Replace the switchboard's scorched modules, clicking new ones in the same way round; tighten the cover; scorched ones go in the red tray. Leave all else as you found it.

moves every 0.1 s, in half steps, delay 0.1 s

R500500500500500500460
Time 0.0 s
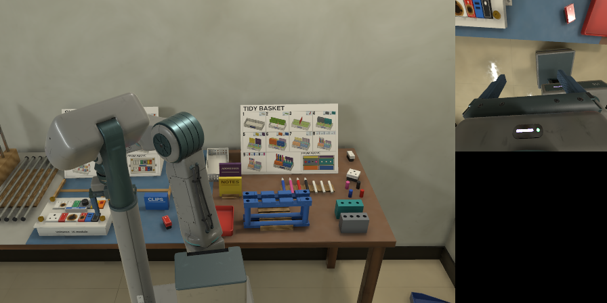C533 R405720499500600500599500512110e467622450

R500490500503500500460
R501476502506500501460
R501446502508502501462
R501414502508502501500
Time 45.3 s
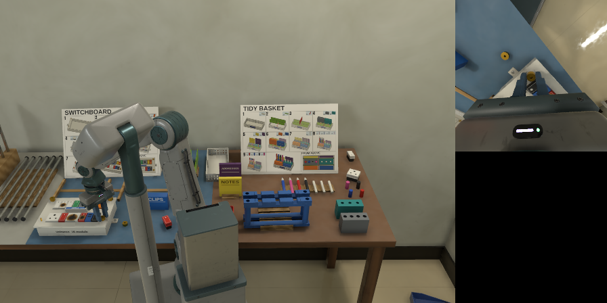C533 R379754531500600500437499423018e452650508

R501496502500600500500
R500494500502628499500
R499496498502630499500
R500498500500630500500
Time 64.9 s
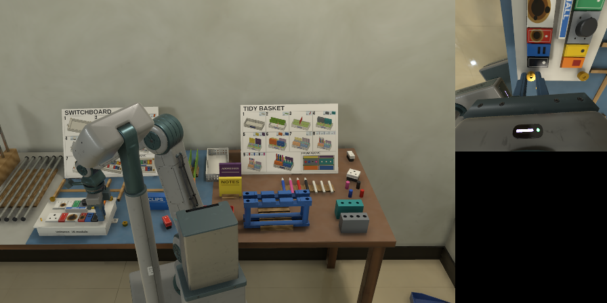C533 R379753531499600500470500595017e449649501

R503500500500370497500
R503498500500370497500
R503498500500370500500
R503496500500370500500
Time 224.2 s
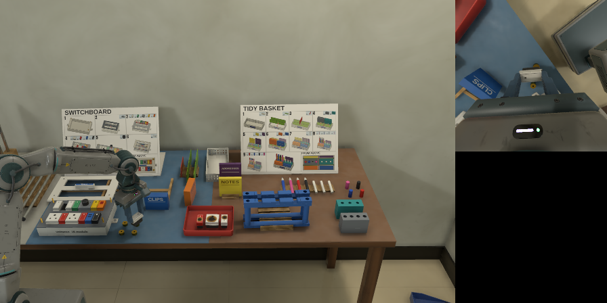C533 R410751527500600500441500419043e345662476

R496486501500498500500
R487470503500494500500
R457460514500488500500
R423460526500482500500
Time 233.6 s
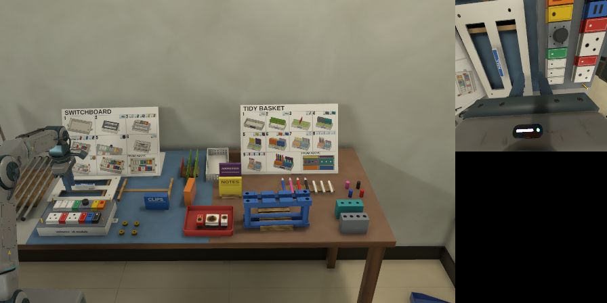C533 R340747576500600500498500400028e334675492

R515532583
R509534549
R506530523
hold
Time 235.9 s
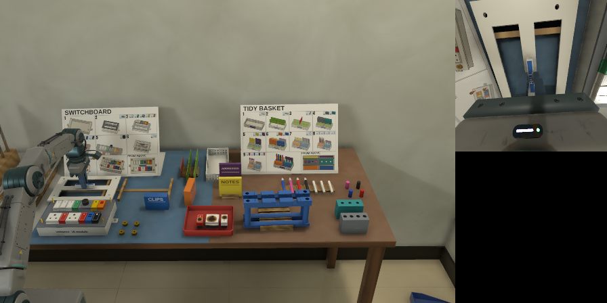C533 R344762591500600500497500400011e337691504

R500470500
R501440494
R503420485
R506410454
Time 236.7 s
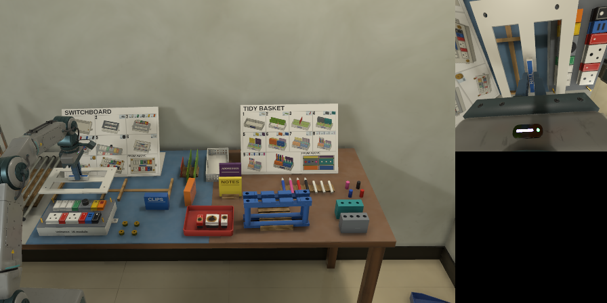C533 R347741571500600501498501400011e335668484

R520502368
R518514382
R514526406
R508534442
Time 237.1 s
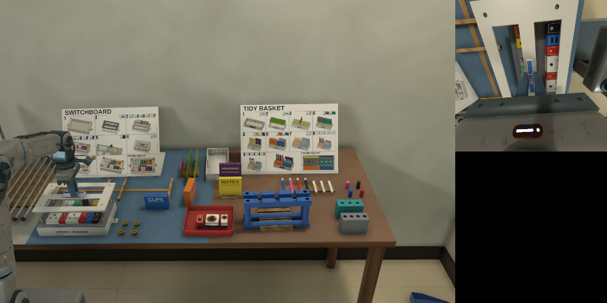C533 R350744548500600501498501400011e337655465

R503530475
R500520497
hold
hold
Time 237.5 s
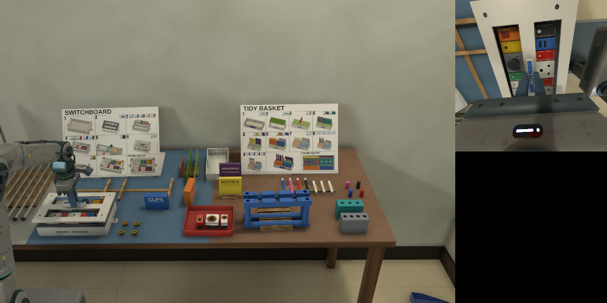C533 R351748545500600500498500400011e337655465

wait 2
R500502500
R500504500
R500506500
R500506500
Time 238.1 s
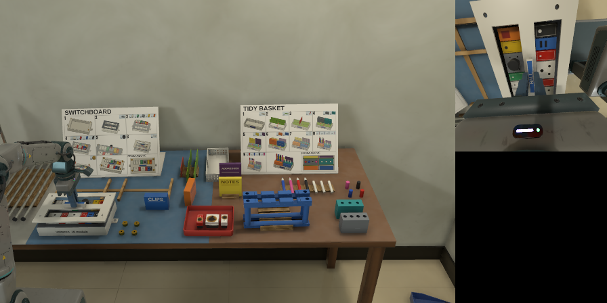C533 R351749545500600500498500400011e337655465

R500506500
R500506500
R502506499
R502508499
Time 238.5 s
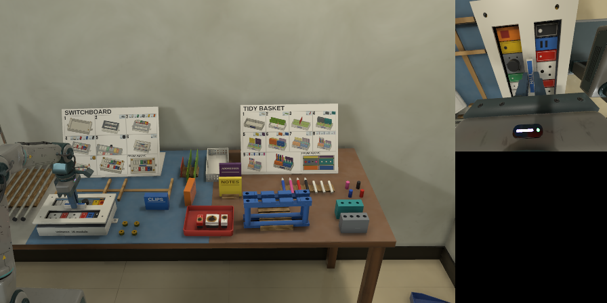C533 R351750545500600500498500400011e337655465

hold
hold
hold
R500502500
R500504500
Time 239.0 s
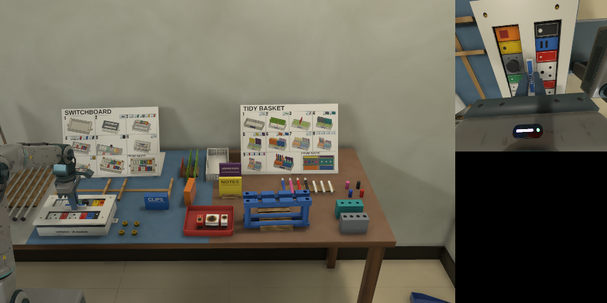C533 R351751545500600500498500400011e337655466

R500508500
R502510499
R502512499
R502512499
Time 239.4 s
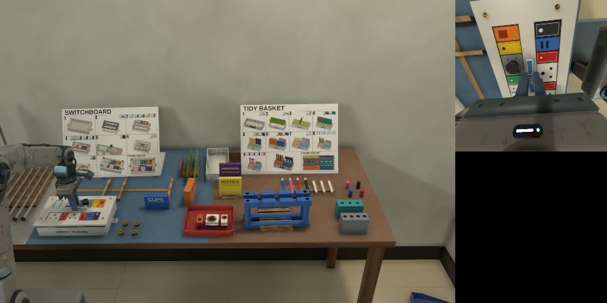C533 R351753545500600500498500400011e337656467

R500510500
R500506500
hold
hold
R500502500500500500510
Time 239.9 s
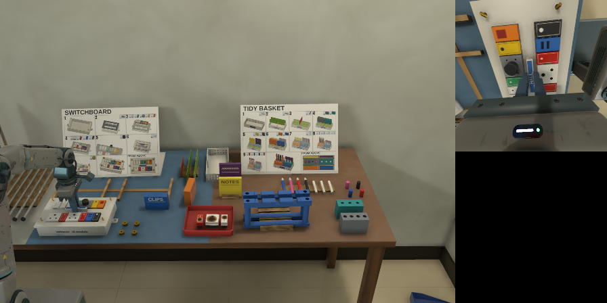C533 R351754545500600500498500400011e337656467

hold
hold
hold
R502492499
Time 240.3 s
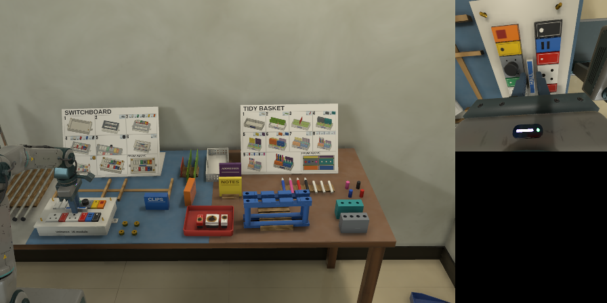C533 R351755545500600500498500400021e337656467

R502480499
R506460498
R513442494500498500500
R543442483500492500513
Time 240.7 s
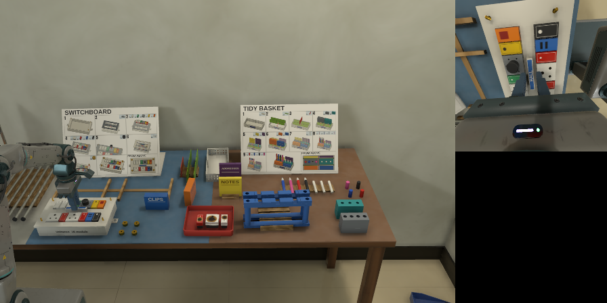C533 R352748544500600500498500400021e338654464

R584460471500484500500
R617482460500472500500e531492480
R630494457498460501500
R630498457500446500500
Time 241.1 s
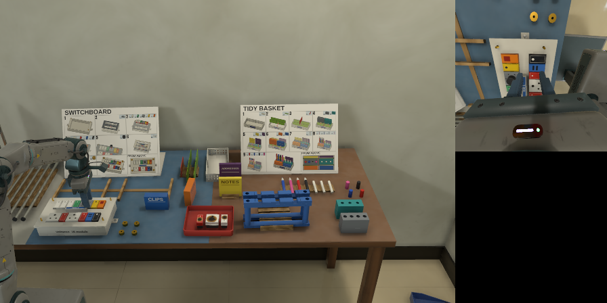C533 R372742537500600500516500401034e344653460

R634500456500436500500
R628510455500430500500
R625528458499430498500
R602554467499438498500
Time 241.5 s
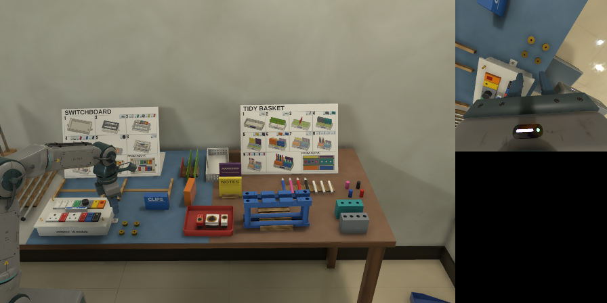C533 R398745529500600500558501418034e353653460

R565578478499448498500
R528580490500462500500
R510562497500476500500
R503534497502488499500
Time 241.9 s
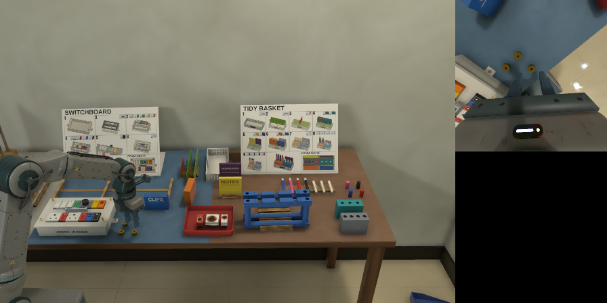C533 R407759525499600500578500438034e360657465

hold
R497502500500498500500
hold
hold
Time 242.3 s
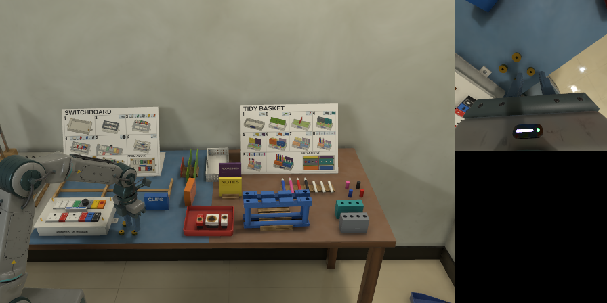C533 R407761525500600500580500440034e360657465

R501512502
R501524502e497508515
R501534502
R498530501
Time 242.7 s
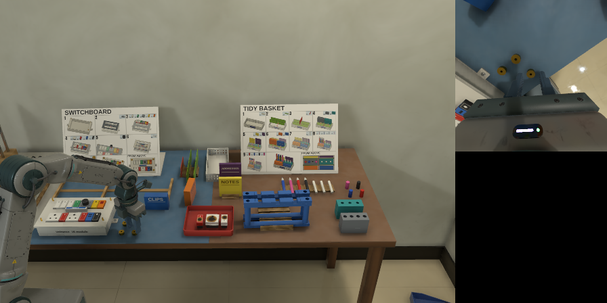C533 R407765526500600500580500440034e360659468

R500520500
hold
hold
R500500500499500498466
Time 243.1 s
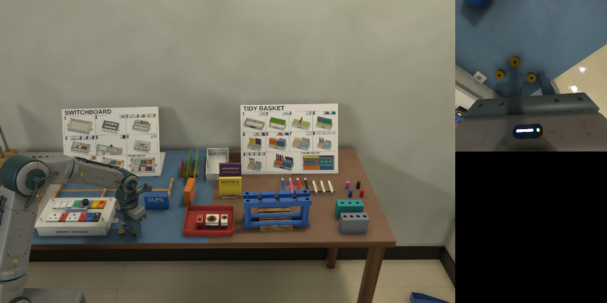C533 R407767526500600500580500439034e361659469

hold
hold
hold
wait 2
R500488500
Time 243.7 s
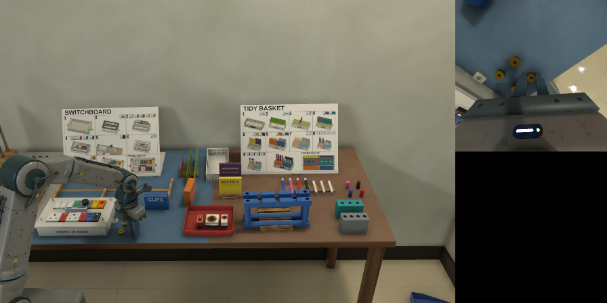C533 R407767526500600499580499440018e361659469

R500474497500494500500
R500458497500470500500
R500450500501442502500
R498446501501414502500
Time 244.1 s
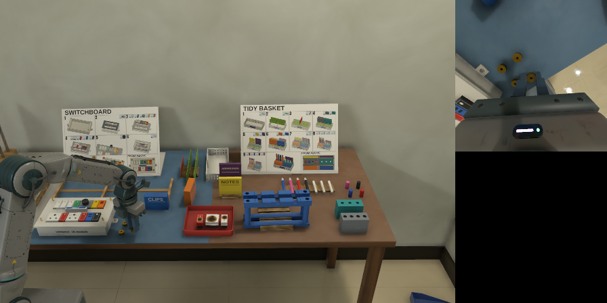C533 R407760526500600500590500456018e360657465

R496446501500396500500
R487448500499388498500
R480450504500386500500
R469458507498384501500
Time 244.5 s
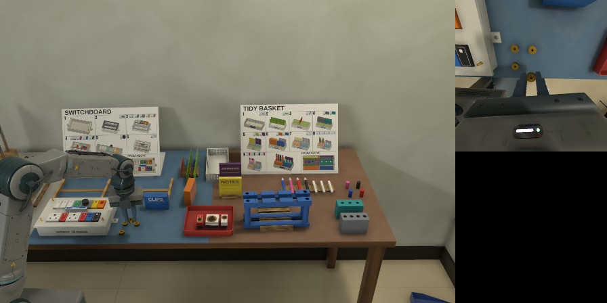C533 R404750526500600500596500529018e361654458

R462464507498384501500
R455476508500384500500e487490484
R451482509500384500500e486492486
R448492511500384500500e490494490
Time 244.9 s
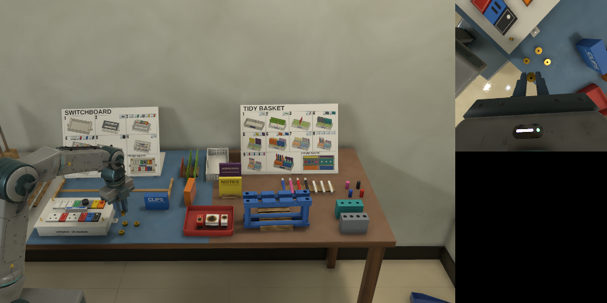C533 R396744528500600500546500589018e359653455

R448498511500386500500e494496492
R448502509500386500500
R448504509500386500500
R449512510498388501500
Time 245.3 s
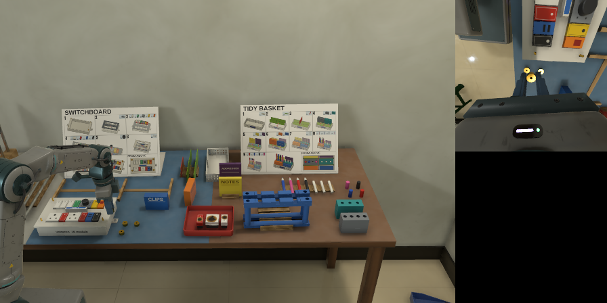C533 R385744530500600500469500595018e358652453

R455520511498398501500
R469526507500428500500
R483524504501462502500
R493516501500486500500
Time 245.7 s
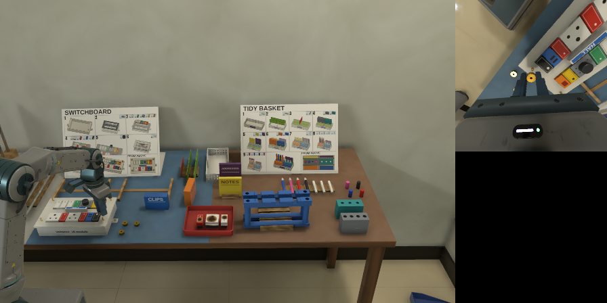C533 R379749532500600500425500567018e359652454

hold
hold
hold
R499502498500476500500
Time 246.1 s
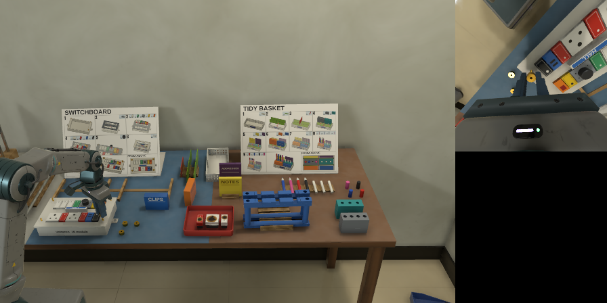C533 R378750532500600500424500565018e359652455

R499506498500454500500
R499508498500460500500
R500508500
R500506500
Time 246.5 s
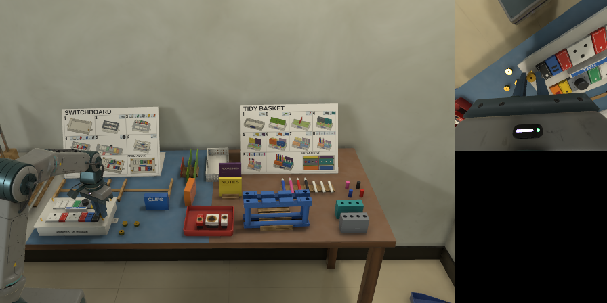C533 R378751532500600500411500547018e360653455

R502508499
R499510498
R500512500
R500510500
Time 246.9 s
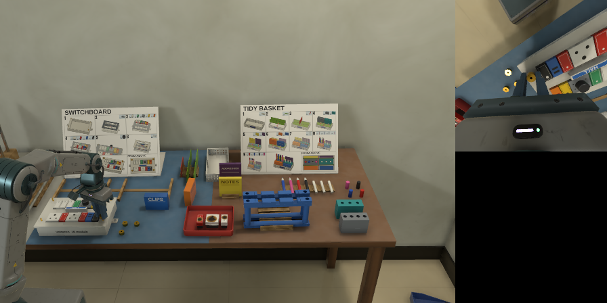C533 R378753531500600500412500547018e361653455

R500506500
R500504500
hold
hold
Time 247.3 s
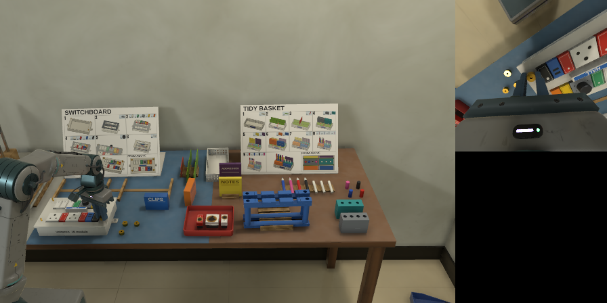C533 R378754531500600500412500547018e361653456

R500502500500548500500
R501502502503598500500e481498505
R501502502502628499500
R501500502500630500500
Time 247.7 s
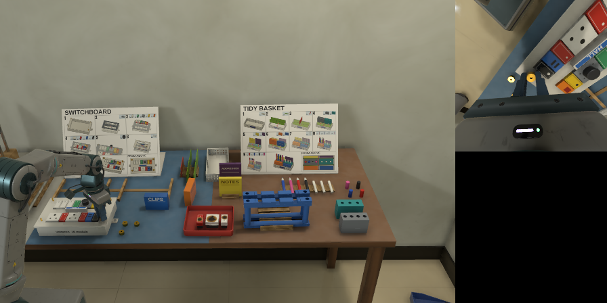C533 R378754531500600500447500585018e358653456

R500500500500630500500
R500500500502630499500
R502500499502632499500
R502500499501630502500
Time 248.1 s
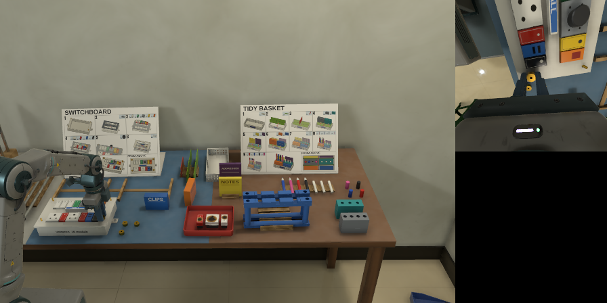C533 R378754532500600500534500594018e355653457

R502500499501630502500e479500506
R502500499500630500500
R500500497500630500500
R500500497500630500500
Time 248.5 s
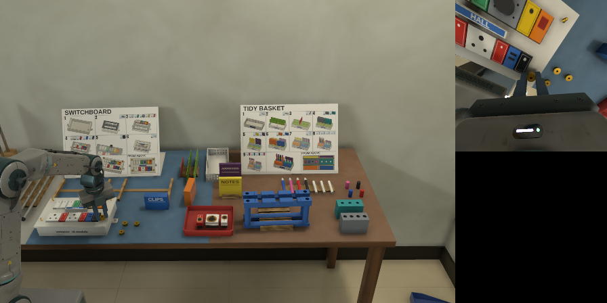C533 R378754532500600501595500533017e352653458

R499500498500630500500
R499500498500630500500
R499500498500630500500
R499500498500630500500
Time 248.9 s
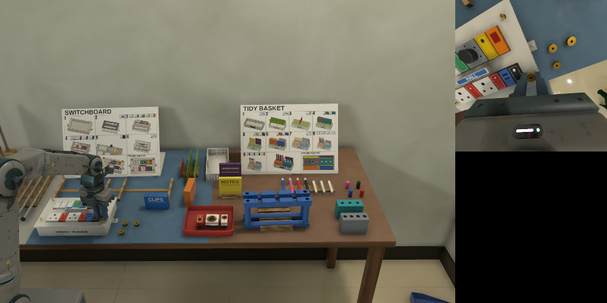C533 R378754532500600500585500447017e349653459

R499500498501630502500e478502508
R499500498501630502500
R499500498500628500500
R497500500501628502500
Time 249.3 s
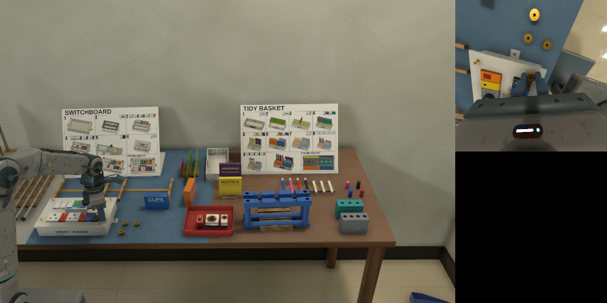C533 R379754532500600500511500401017e346653461

R497500500501630502500
R497500500500630500500
R497500500502630499500e476502509
R497500500502630499500
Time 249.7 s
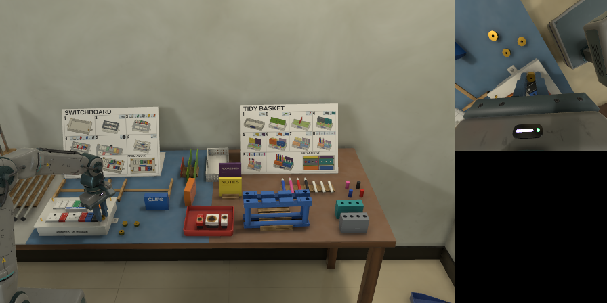C533 R378754531500600500430500429017e342654462

R497500500502630499500
R498500501501620502500
R498500501500580500500
R498500501500534500500
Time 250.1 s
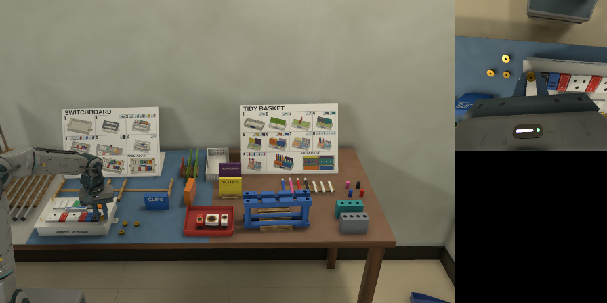C533 R378754531500600500400500499017e338654464

hold
hold
R498498501500450500515
R498494501500400500500e512496490
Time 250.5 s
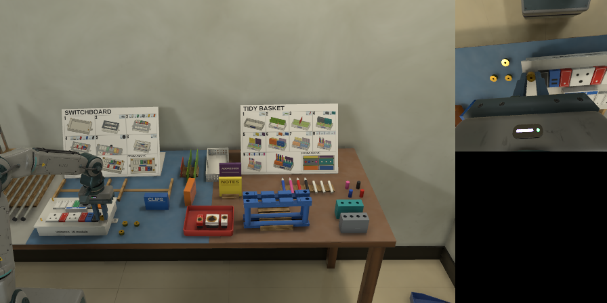C533 R378754531500600499400500492019e339654464

R498494501500370500500
R500496500500368500500
R502498499500370500500
R502498499500370500500
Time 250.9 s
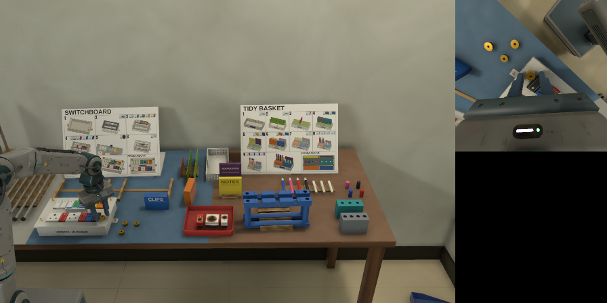C533 R378753532500600500444500417032e343653462

R500500500500370500500
R500500500500370500500
R500500500498370501500e512500496
R500498500498370501500
